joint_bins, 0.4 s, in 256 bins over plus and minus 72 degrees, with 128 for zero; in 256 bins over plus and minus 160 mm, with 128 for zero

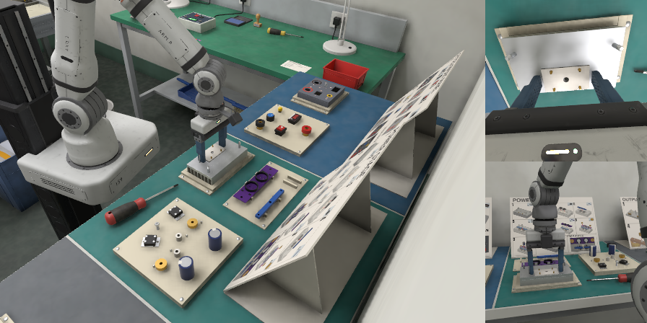R joints -12 9 129 0 42 26, 427 78 52, -1 0 -100, -24 -97 0, 78. Torso joints 418. Camera 790 -610 671, -28 71 -65, 92 39 3

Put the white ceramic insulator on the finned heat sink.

128 127 128 128 129 128 200 128
